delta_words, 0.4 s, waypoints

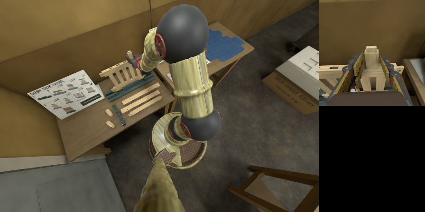R -212 595 662, -50 41 77, 84 0 54, 43. Base. Camera 955, 0 92 39, 100 0 0

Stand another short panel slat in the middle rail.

R right 14 up 37 near 25 tipnear 2 cw 2 tipleft 2 B500500500
